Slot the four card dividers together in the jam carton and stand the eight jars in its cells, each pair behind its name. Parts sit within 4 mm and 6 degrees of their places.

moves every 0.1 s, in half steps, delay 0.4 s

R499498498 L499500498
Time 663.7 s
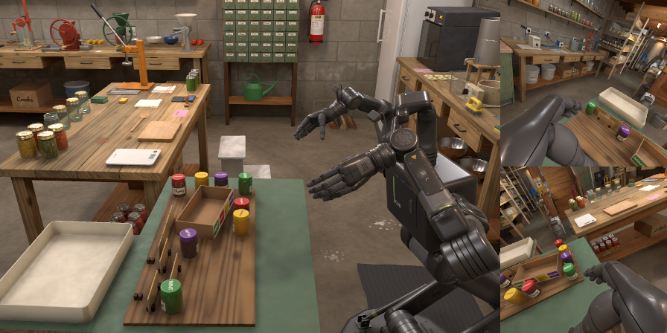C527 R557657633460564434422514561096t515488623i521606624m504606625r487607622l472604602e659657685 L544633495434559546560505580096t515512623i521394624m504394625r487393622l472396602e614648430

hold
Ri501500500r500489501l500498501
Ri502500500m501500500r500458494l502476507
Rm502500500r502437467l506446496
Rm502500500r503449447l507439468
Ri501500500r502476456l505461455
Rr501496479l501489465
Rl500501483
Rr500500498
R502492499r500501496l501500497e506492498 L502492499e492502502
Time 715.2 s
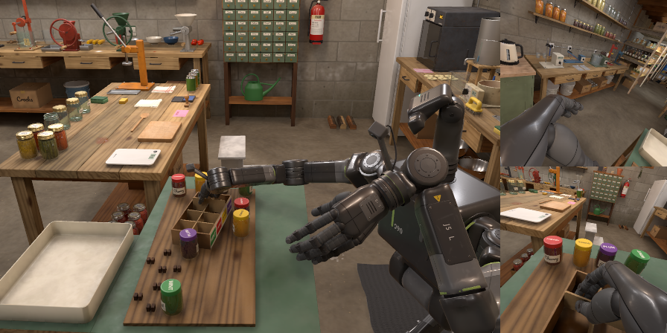C527 R453702588456588518522492597000t514540624i523554625m505552626r490543556l478542551e539674587 L519610405428559536548505588096t515512623i521394624m504394625r487393622l472396602e585640359

Rt500499500m499501500
Rt500498500i500502500m499502500
Rt500498500i500503500m499502500
Rt500494500i500506500m500507500r500499501l500499501
Rt500494500m501507500r500499502l501497503
Ri500504500r500498506l501497504
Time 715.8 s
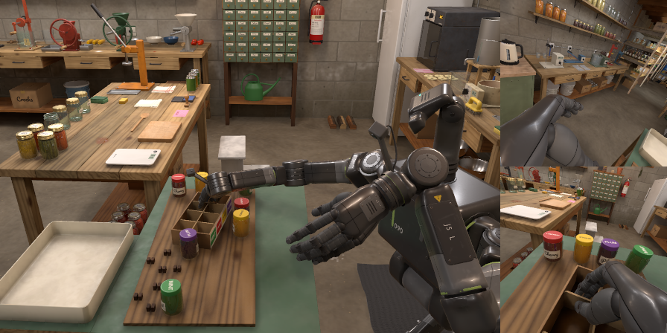C527 R453706588456588518522492597001t514538625i524555625m505554626r490543556l478542551e540674586 L519610405428559536548505588096t515512623i521394624m504394625r487393622l472396602e585640359

Rm501502499r500499504l501499505
Rr500497504l500500504
R504484498t501496500i500504500m501504500r500498503l500500502
R504464498t501490500i500510500m500510500r500499503l500500502
R503442492499494503500t500485500i500515500m500515500r500500502
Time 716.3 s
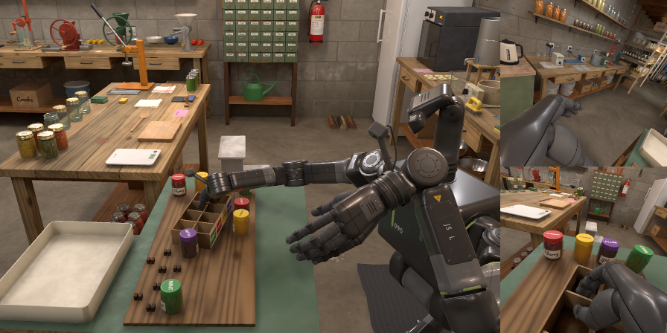C527 R453706588456588518522492597015t514532624i524562625m505562626r490541560l478539554e540674586 L519610405428559536548505588096t515512623i521394624m504394625r487393622l472396602e585640359

R506426480498482505500t500483500i500517500m500517500r500500502l500500502
R509432461497472508500t500482500i500517500m500517500r500500502
R512456442495468509500m500512500r500501501l501500501
R513478431493466510500r500501501
R512486429494464511500e521492523
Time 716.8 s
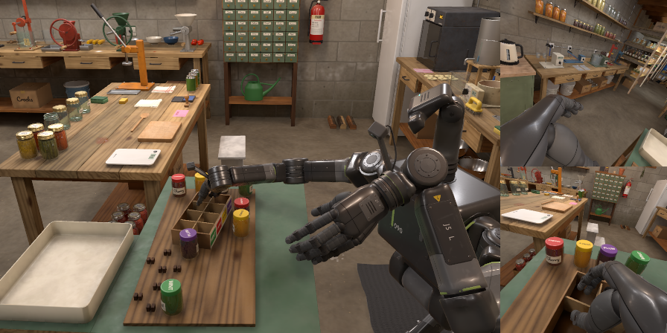C527 R453698586454587516519492598038t515520625i524574625m506574625r490539564l478539558e540672587 L518610405428559536548505588096t515512623i521394624m504394625r487393622l472396602e585640359

R511488432492462512500
R511488436493462510500
R511488436493464510500
R511490436493464510500
R510490434494464511500
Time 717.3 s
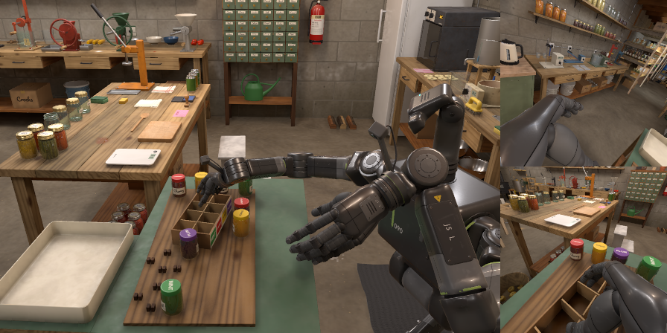C527 R455689570444583496489497599068t515505625i524588625m506588625r490540566l479539559e544669593 L519610405428559536548505588096t515512623i521394624m504394625r487393622l472396602e585640359

R510488432492464512500
R505494428491464510500
R501502423493466510500
R494510431495470509500e494512492
R486520449496480506500e490512487
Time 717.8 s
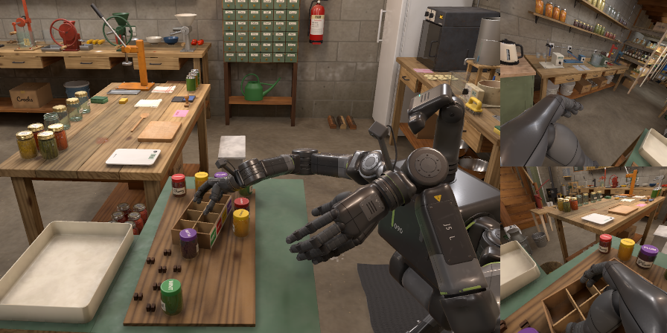C527 R458686550442576470454500589068t515505625i524588625m506588625r490540566l479539559e549668598 L519609405428559536548505588096t515512623i521394624m504394625r487393622l472396602e585640359

R485518472497488503500
R494508487
hold
hold
hold
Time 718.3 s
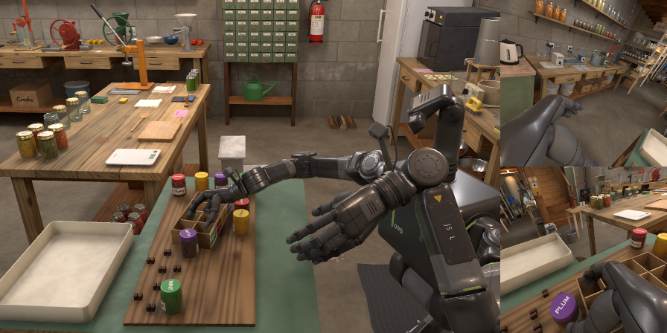C527 R456689535446571455436500577068t515505625i524588625m506588625r490540566l479539559e548671596 L519609405428559536548505588096t515512623i521394624m504394625r487393622l472396602e585640359

hold
hold
R500498500
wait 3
R494508492
R486518484501500502500
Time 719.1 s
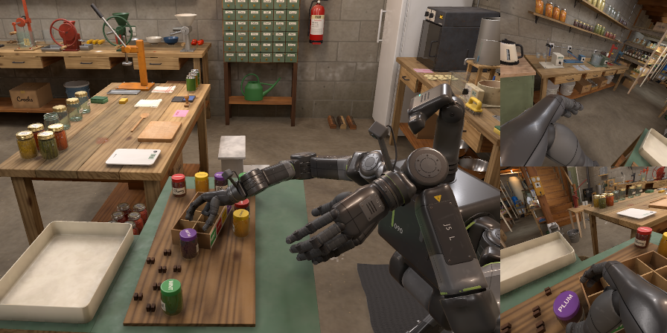C527 R455690534447571454435500576068t515505625i524588625m506588625r490540566l479539559e548671595 L519610405428559536548505588096t515512623i521394624m504394625r487393622l472396602e585640359

R480526480
R480526480t500502500i500497500m500497500
R483524481t500508500i500492500m500492500
R485518485t500511500i500488500m500488500
R492510491t500511500i500490500m500489500
Rt500504500i500495500m500495500
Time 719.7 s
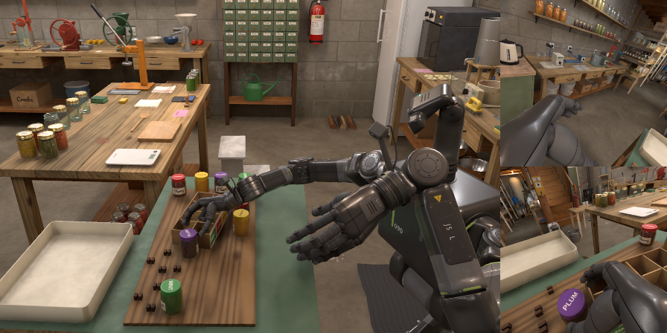C527 R452694531446571454435500576068t515505625i524588625m506588625r490540566l479539559e546675592 L519610405428559536548505588096t515512623i521394624m504394625r487393622l472396602e585640359

Rt500504500i500498500m500498500
Rt501516498i499493499m500493498r500501498l500500498
Rt501527495i499487498m500488497r500500497
R502500499t501529494i498486497m500487496l500500497
R503496501t501530493i498484497m500485496r500500497
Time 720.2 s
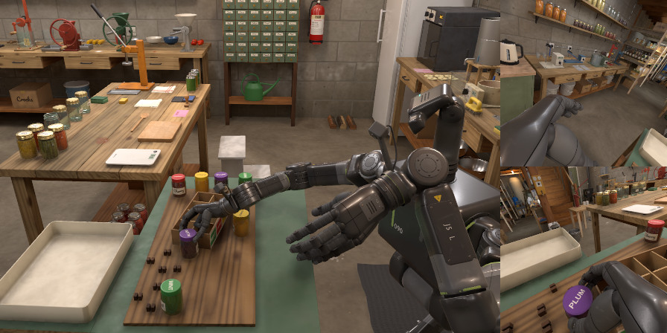C527 R449698529446570454435500576052t515512625i524578626m506579626r490540566l479539559e544678589 L519609405428559536548505588096t515512623i521394624m504394625r487393622l472396602e585640359

R503480501r500500497l501501498
R503458501i499484497l501501498
R500430500r500500497l500501498
R503414501500502500500
R504406505500504500500t503530493m499485496r499500497l500500498e481470495
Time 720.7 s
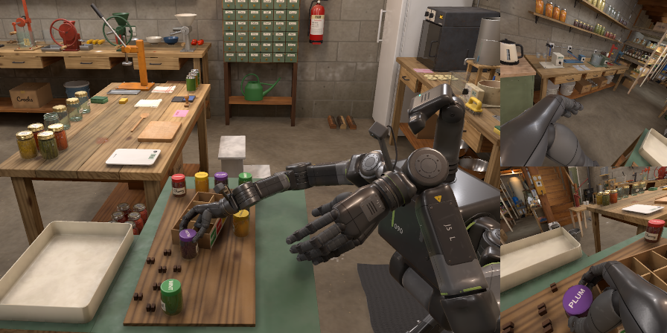C527 R449698528446571454435500576049t516514625i524578625m507578625r491540562l479540556e544678588 L519610405428559536548505588096t515512623i521394624m504394625r487393622l472396602e585640359

R506412515500508500500e484468498
R509436546501516502500t504530493r500501498l500501498e502474514
R512466578501524502500e520476531
R514490597500528500500
R516496600500530500500i498484497r499501499l500500499
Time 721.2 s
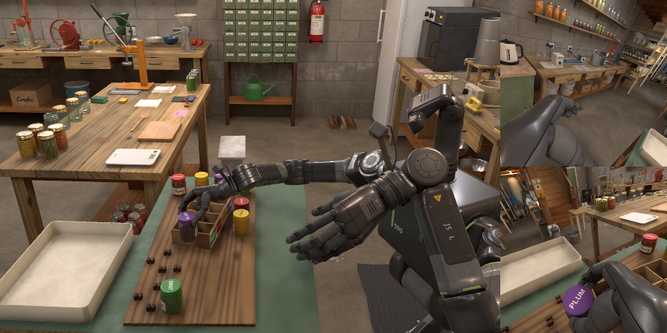C527 R449680530446571455436500577049t514514624i524577625m506578625r490540558l479541553e540674588 L519609405428559536548505588096t515512623i521394624m504394625r487393622l472396602e585640359

R516500600500532500500
R515500598500534500500
R515500598500534500500r500502499
R515498598500534500500
R516498600501534502500
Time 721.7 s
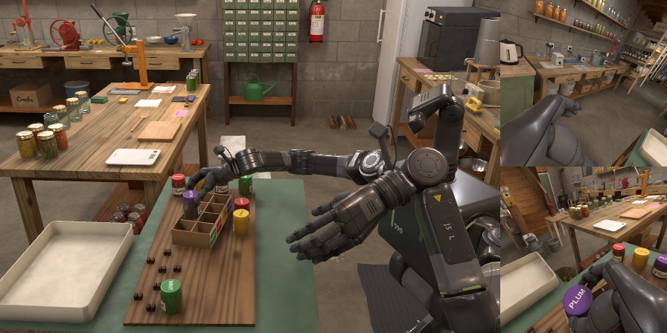C527 R451674552437571469456500590049t515514624i524577625m506578625r490541556l478542551e545667595 L519609405428559536548505588096t515512623i521394624m504394625r487393622l472396602e585640359

R516500596501530502500e528470523
R514504592502526499500e524468520
R513508579502522499500
R510518557500516500500
R507522532500508500500
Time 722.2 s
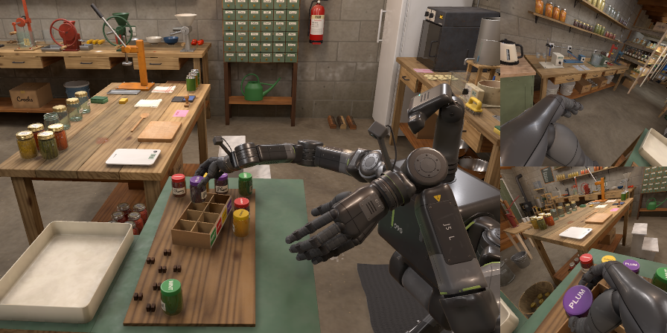C527 R454675579430570489485500599049t515514624i524577625m506578625r490543555l478541551e553662602 L519610405428559536548505588096t515512623i521394624m504394625r487393622l472396602e585640359

R505514515500504500500
hold
hold
hold
hold
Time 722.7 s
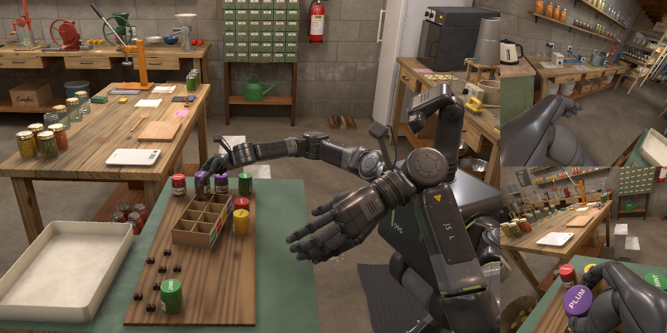C527 R456680596429571500499500600049t515514624i524577625m506578625r490543555l478541551e559656606 L519609405428559536548505588096t515512623i521394624m504394625r487393622l472396602e585640359

hold
R503496497
hold
R503494497
R503494497
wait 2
R503502501
R504508500501498502500
R504516500
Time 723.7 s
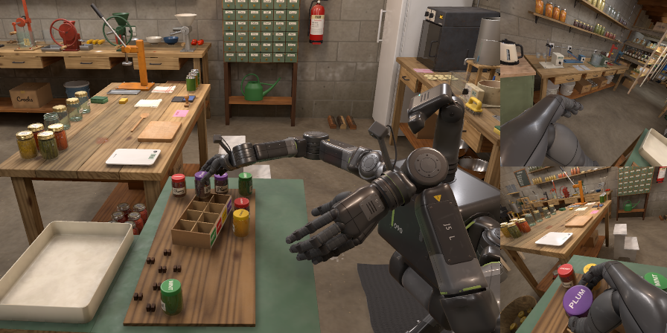C527 R456680596429571500500500600049t515514624i524577625m506578625r490543555l478541551e559656606 L519609405428559536548505588096t515512623i521394624m504394625r487393622l472396602e585640359

R504522500
R502532499
R502540499
R504544498
R504538498
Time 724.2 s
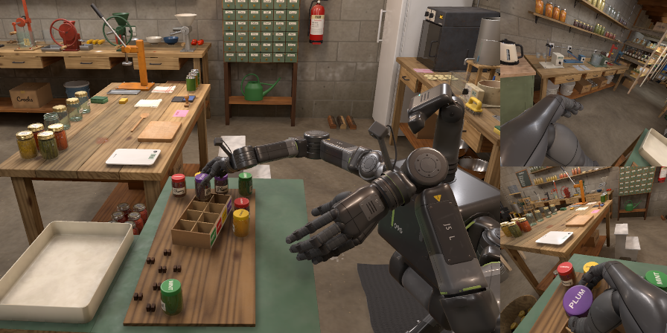C527 R456683596429570500499499600049t515514624i524577625m506578625r490543555l478541551e560656607 L519609405428559536548505588096t515512623i521394624m504394625r487393622l472396602e585640359

R502526499
R501518497t502523496i499488498m500489497
R503510497t501508499i500496499m500496499
R504502498t500499500i500501500m500501500
Rt500499500i500501500m500501500
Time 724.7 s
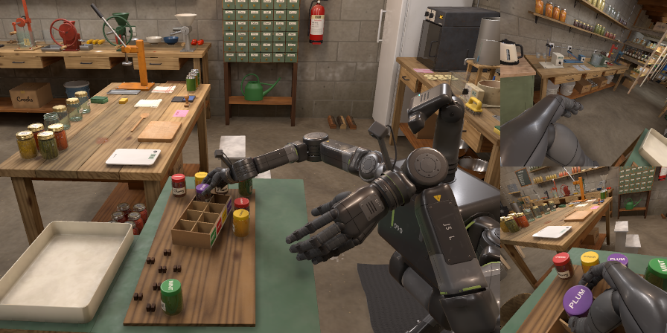C527 R456694596429570500499499600049t515514624i524577625m506578625r490543555l478541551e560658607 L519610405428559536548505588096t515512623i521394624m504394625r487393622l472396602e585640359

Rt500499500i500502500m500502500
R502498499t500499500i500502500m500502500
Rt500495500i500506500m500505500r500499501l500499501
Rm500505500r500499502l501498503
Rt500497500r500498506l501498505
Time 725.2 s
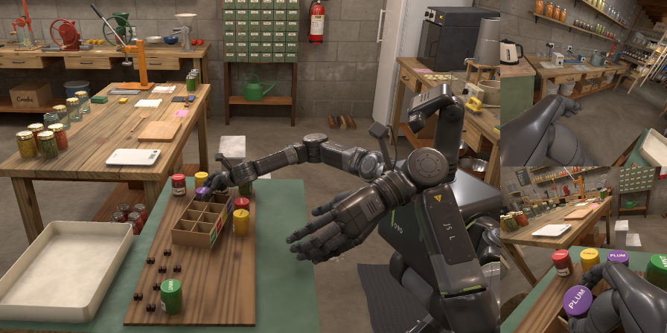C527 R456697596429570500499500600053t515511625i524579625m506579625r490543555l478541551e560659606 L519609405428559536548505588096t515512623i521394624m504394625r487393622l472396602e585640359

Rt500500499r500499504
Rt500501500r500497504
Rr500499505l500500502
R502498499
Rl500500502
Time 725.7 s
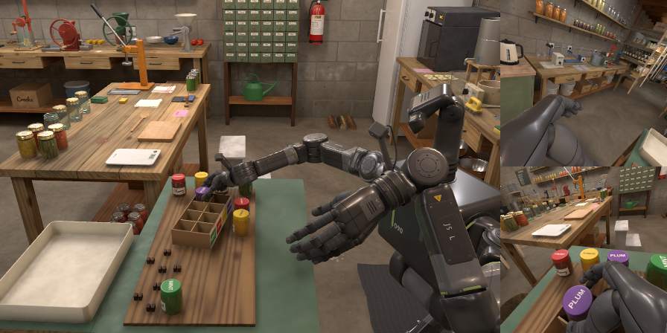C527 R456697596429570500499499600063t515507625i524585625m506585625r490541560l479539555e560659606 L519610405428559536548505588096t515512623i521394624m504394625r487393622l472396602e585640359

Rr500500502
R501486497t500497500i500503500m500503500r500500501l501500502
R501464497
R501442488500498500500
R503428472500496500500
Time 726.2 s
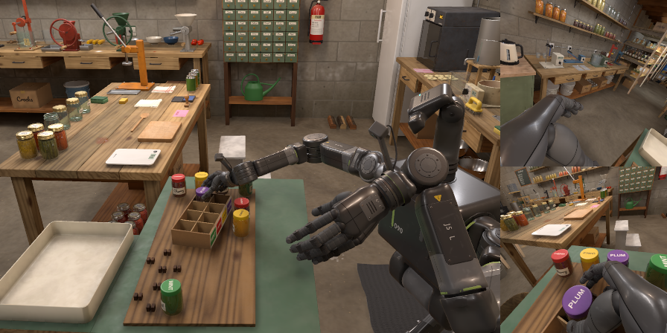C527 R456697596429570500499499600062t515508625i524585625m506585625r490540565l478539558e560659606 L519609405428559536548505588096t515512623i521394624m504394625r487393622l472396602e585640359

R503438446500492500500
R500466415500488500500
R497490394500488500500e461538471
R498498387500486500500e455542463
R498498387500484500500e455544458
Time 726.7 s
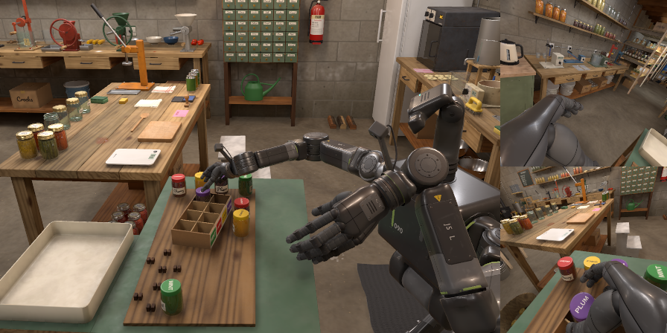C527 R456685592429570498497499600068t515505625i524588625m506588625r490540566l479539559e560657606 L519609405428559536548505588096t515512623i521394624m504394625r487393622l472396602e585640359

R501500388500484500500e456542454
R502498390500484500500
R500498391500482500500
R499500389498482501500
R499500389498482501500
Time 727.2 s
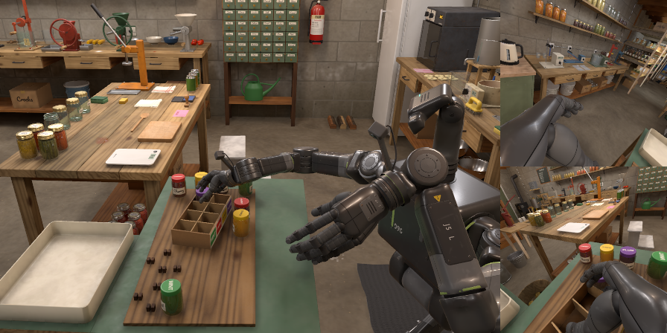C527 R456683565430571489484499599068t515505625i524588625m506588625r490540566l479539559e550667598 L519610405428559536548505588096t515512623i521394624m504394625r487393622l472396602e585640359

R501500388500482500500e459520442
R501498388500482500500e460514439
R500498391500482500500e463514436
R500498391500482500500e466514432
R501498393500482500500e468512431
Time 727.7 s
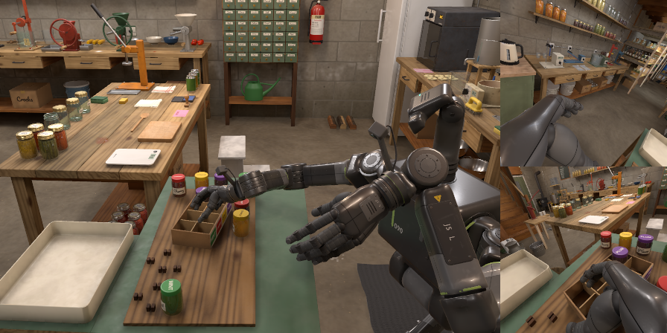C527 R455684535433571478469500595068t515505625i524588625m506588625r490540566l479539559e538676584 L519610405428559536548505588096t515512623i521394624m504394625r487393622l472396602e585640359

R502500390500482500500e470510428
R500500391498484501500e473506424
R500500391498486501500e476502421
R496504397501488502500e480502424
R490512404501488502500e484502428
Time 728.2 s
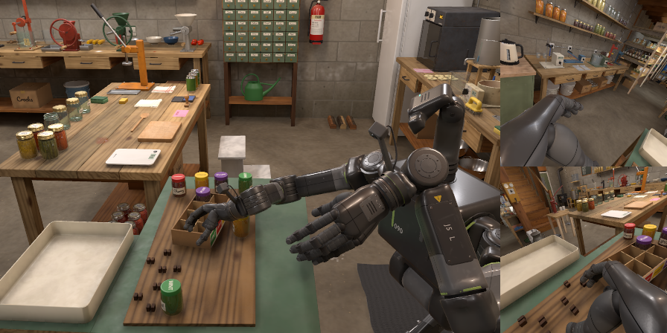C527 R455684503438571467453500588068t515505625i524588625m506588625r490540566l479539559e527680562 L519610405428559536548505588096t515512623i521394624m504394625r487393622l472396602e585640359

R484518424500490500500
R480522450
R485520476498496501500
R494510492498498501500
hold
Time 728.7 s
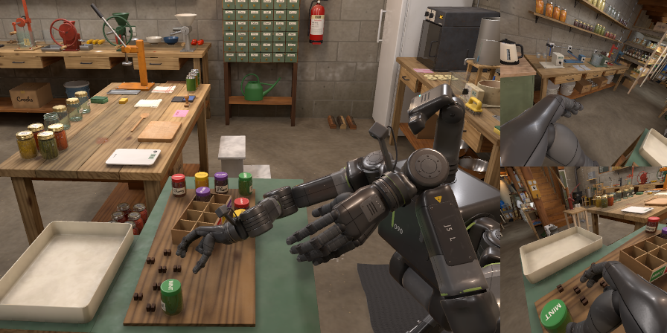C527 R453687478441571461444499583068t515505625i524588625m506588625r490540566l479539559e522681546 L519610404428559536548505588096t515512623i521394624m504394625r487393622l472396602e585640359

hold
hold
hold
hold
R500498504
hold
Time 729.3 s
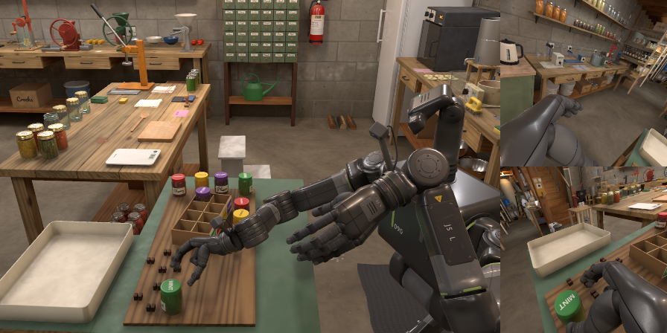C527 R451690473442571459442500581068t515505625i524588625m506588625r490540566l479539559e522682540 L519610404428559536548505588096t515512623i521394624m504394625r487393622l472396602e585640359

R502498504
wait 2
R492508497
R483520490
R478526486
R478526486t500502500i500497500m500497500
R481524487t500508500i500491500m500492500
